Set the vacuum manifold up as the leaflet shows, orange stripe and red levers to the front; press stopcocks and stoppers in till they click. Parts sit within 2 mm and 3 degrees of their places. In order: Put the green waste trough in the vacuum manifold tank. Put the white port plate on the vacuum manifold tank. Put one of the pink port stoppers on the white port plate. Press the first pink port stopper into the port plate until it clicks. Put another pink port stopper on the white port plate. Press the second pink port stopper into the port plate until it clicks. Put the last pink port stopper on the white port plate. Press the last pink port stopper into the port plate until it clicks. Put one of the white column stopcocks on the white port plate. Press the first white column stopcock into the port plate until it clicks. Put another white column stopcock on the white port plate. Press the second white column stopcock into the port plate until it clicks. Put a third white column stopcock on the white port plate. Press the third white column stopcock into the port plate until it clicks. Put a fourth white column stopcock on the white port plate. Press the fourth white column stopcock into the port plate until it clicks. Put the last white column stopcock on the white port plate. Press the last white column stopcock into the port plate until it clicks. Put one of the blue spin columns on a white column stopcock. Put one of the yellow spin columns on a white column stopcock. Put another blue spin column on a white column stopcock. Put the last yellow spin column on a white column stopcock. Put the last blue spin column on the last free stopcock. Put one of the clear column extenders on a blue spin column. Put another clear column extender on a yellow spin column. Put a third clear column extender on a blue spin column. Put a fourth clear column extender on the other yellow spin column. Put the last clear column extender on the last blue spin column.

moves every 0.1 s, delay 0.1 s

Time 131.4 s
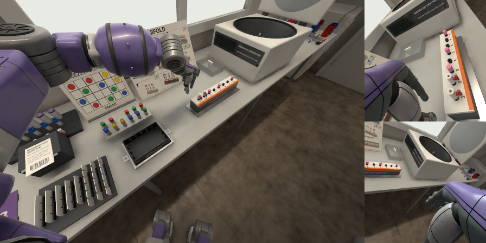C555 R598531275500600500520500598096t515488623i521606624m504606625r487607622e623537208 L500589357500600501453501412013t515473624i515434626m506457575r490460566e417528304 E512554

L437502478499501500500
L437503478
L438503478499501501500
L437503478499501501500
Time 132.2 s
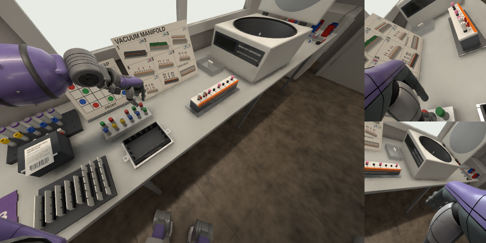C555 R598531275500600500520500598096t515488623i521606624m504606625r487607622e623537208 L448590338500600500451500413013t515473624i515434626m506457575r490460566e379528265 E512554

L436502478500501500500
L438502479
Re500500500 L439503479499501501500e492500453
L438503479e495503456
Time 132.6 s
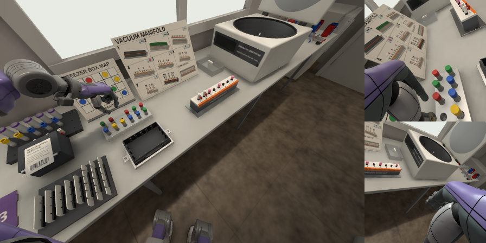C555 R598531275500600500520500598096t515488623i521606624m504606625r487607622e623537208 L421591329500600500450501413013t515473624i515434626m506457575r490460566e373527242 E512554

L437502479500501500500e498503460
L437502478500502500500e500502465
L438502478e501504472
L438502478e502506478
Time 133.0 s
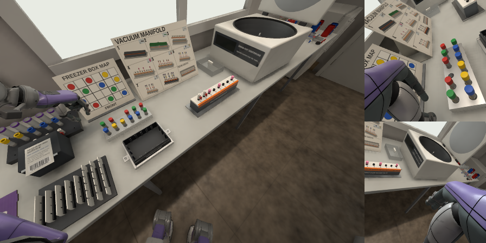C555 R598531275500600500520500598096t515488623i521606624m504606625r487607622e623537208 L395592319501600500448501414013t515473624i515434626m506457575r490460566e373528227 E512554

L439502479500501501500e501507484
L437503478e502507490
L439503479e501507497
L441504480499501501500
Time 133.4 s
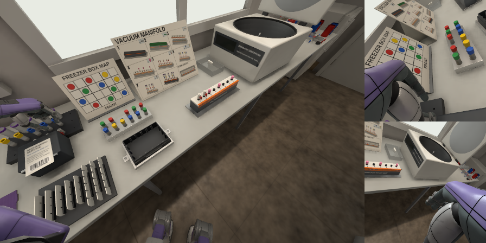C555 R598531275500600500520500598096t515488623i521606624m504606625r487607622e623537208 L369593310500600501448501415013t515473624i515434626m506457575r490460566e374531222 E512554

L453508484
L468511489
L484507495
L495503498500500500500
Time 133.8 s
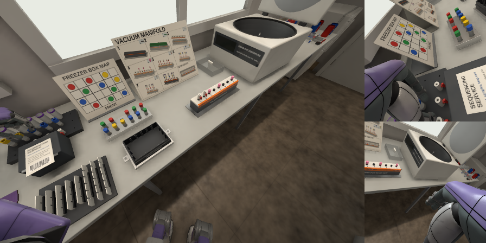C555 R598532275500600500520500598096t515488623i521606624m504606625r487607622e623537209 L352597304500600500447500415013t515473624i515434626m506457575r490460566e373533224 E512554

L500500500
hold
L500502500
L500509500
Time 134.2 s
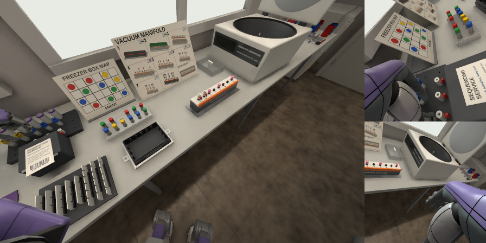C555 R598532275500600500520500598096t515488623i521606624m504606625r487607622e623537209 L351597303500600500447500415013t515473624i515434626m506457575r490460566e373533225 E512554

L500517500
L500521500
L500522500
L500519500
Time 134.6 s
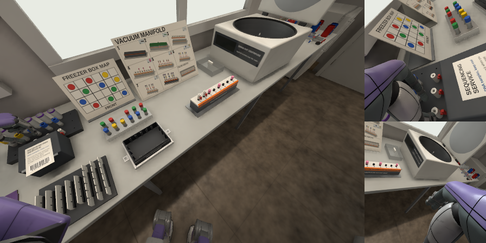C555 R598532275500600500520500598096t515488623i521606624m504606625r487607622e623537208 L351604303500600500447500415013t515473624i515434626m506457575r490460566e373535227 E512554

L500515500
L500508500
hold
hold
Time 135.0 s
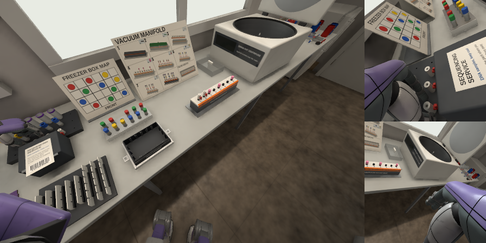C555 R598532275500600500520500598096t515488623i521606624m504606625r487607622e623537209 L351609303500600500447500415013t515473624i515434626m506457575r490460566e373536228 E512554

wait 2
Lt500499501i501504500
Lt500496501i501506500
Lt500496500i501506499
Lt499494500i500507500
Lt499494500i500506500
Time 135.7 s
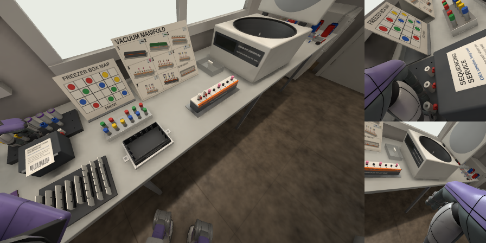C555 R598532275500600500520500598096t515488623i521606624m504606625r487607622e623537209 L351609303500600500447500415006t515469625i516440625m506457575r490460566e373536228 E512554

Lt500495500
Lt500498499
Lt501497498i501504498m500500498r500500499
L500498500m500500497r500500498
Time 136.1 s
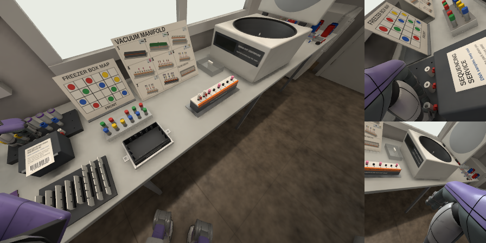C555 R598532275500600500520500598096t515488623i521606624m504606625r487607622e623537209 L351609303500600500447500415003t515467625i516442626m506457575r490460566e373536228 E512554

L500487500r500500497
L502474501m500500498
L514464505
L528460510
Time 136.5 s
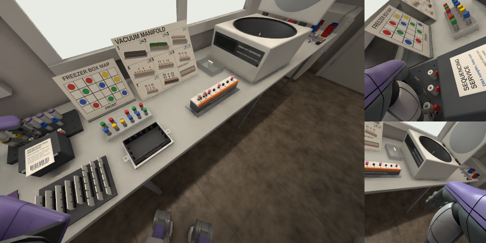C555 R598532275500600500520500598096t515488623i521606624m504606625r487607622e623537209 L352602304500600500447500415003t515467624i516443625m506457572r490460563e373533225 E512554

L543470516e501492488
L554485520500499500500e499495496
L559495522e500494502
L560498523500499500500e498494511
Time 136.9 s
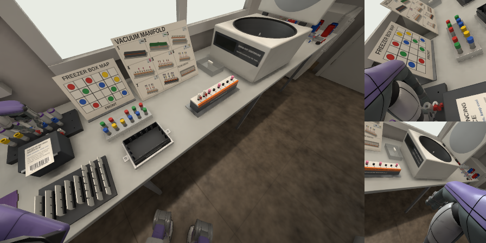C555 R598531275500600500520500598096t515488623i521606624m504606625r487607622e623537208 L371591311499600500448500415003t515467624i516443625m506457571r490460563e373530222 E512554

L561499523
L561499522500499499500
L561499522
L561499522500499499500
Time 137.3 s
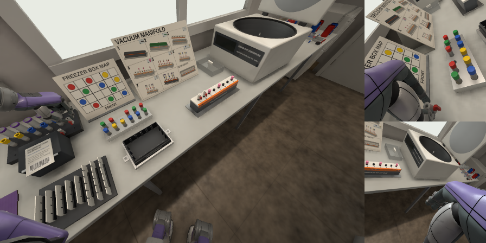C555 R598532275500600500520500598096t515488623i521606624m504606625r487607622e623537209 L396591320499600500448499414003t515467624i516443625m506457571r490460563e373527231 E512554

L561499522
L559499521500498499500
L560499522
L559499522501498500500
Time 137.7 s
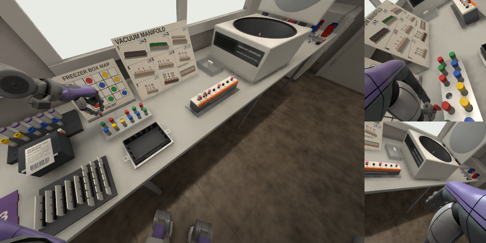C555 R598532275500600500520500598096t515488623i521606624m504606625r487607622e623537209 L422591330500600499450499414003t515467624i516443625m506457571r490460563e374527249 E512554

L560499522
L561499522
L559499522500499500500e525503553
L559499522e530499553
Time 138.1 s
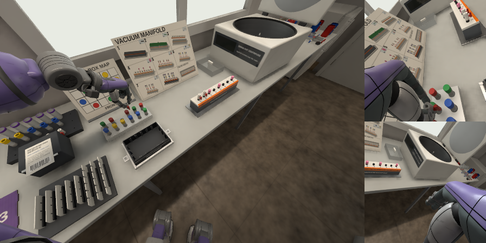C555 R598532275500600500520500598096t515488623i521606624m504606625r487607622e623537208 L447590339500600500451500413003t515467624i516443625m506457571r490460563e382529271 E512554

L558498522500498500500
L560499522
L559499522
L560499522501499499500
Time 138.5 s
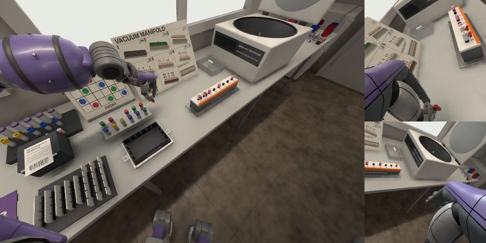C555 R598531275500600500520500598096t515488623i521606624m504606625r487607622e623536208 L472589349499600499452499412003t515467624i516443625m506457571r490460563e399529292 E512554

L560499521e551501536
L560499521501499500500
L558499522
L559499522500499500500
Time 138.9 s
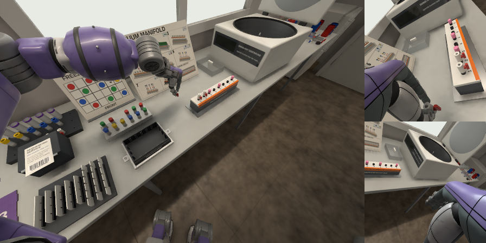C555 R598531275500600500520500598096t515488623i521606624m504606625r487607622e623537208 L498589358499600500454500411003t515467624i516443625m506457571r490460563e422530306 E512554

L559499522e561502517
L560499522501499499500e563502512
L559500522e567503507
L556502520501499500500e567505500
